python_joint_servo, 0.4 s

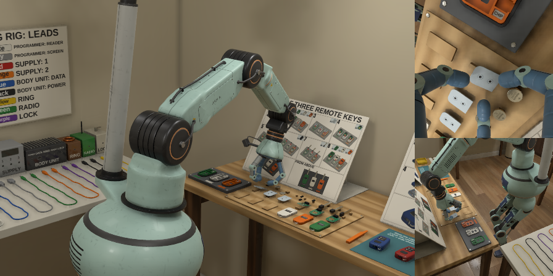R joints -31 59 64 2 70 15, 449 311 25, -33 -9 -94, 90 26 -35, 40, tips 0 -28 132, 24 14 132, -25 14 133. Torso joints 287. Base. Camera -509 -1327 770, 40 87 -30, 91 -41 2
arm.servo_j([-0.539, 1.033, 1.117, 0.032, 1.225, 0.255])
arm.gripper.move(0.040)
arm.move_thumb(0.000, -0.028, 0.132)
arm.move_index(0.024, 0.014, 0.132)
arm.move_middle(-0.025, 0.014, 0.133)
torso.move(0.287)
base.move(0.000, 0.000, 0.000)

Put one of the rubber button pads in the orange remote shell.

arm.servo_j([-0.543, 1.054, 1.121, 0.028, 1.209, 0.245])
